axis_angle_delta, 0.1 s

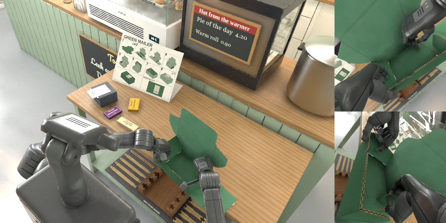R 533 -92 840, 35 1 -94, 58 78 23, 0, tips 16 34 107, 20 48 107, 7 46 62, -10 43 56, -22 42 50. L 456 77 866, -6 2 -100, -99 15 6, 21, tips 15 -29 124, 13 -86 126, 7 -44 68, -10 -41 61, -21 -40 55. Base. Camera -140 -371 1896, 58 42 -70, 62 -78 5

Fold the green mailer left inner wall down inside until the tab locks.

right position: -0.2 0.0 -1.5; rotation: 0.08 0.98 0.16 0.7; gripper: 0.0; thumb: 0.4 1.4 -1.1; index: 0.4 -1.7 -1.4; middle: 0.0 -0.1 0.1; ring: 0.0 0.0 0.0; little: 0.0 0.0 0.0
left position: 0.2 0.4 -0.2; rotation: 0.56 0.82 -0.11 4.5; gripper: 2.0; thumb: 0.0 -0.2 0.0; index: -0.1 -0.2 0.0; middle: 0.0 0.0 0.0; ring: 0.0 0.0 0.0; little: 0.0 0.0 0.0
base: 0.0 0.0 0.0
